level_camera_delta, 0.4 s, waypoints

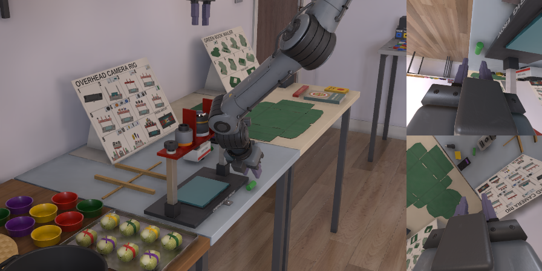R -10 283 1882, -2 98 -20, -80 -13 -58, 34. L 142 633 1379, 32 76 57, -86 -2 50, 29. Base. Camera 1480, 0 35 93, 100 0 0

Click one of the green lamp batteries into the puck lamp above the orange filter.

R476499481475560483500 L501513513501497496500 B500500500
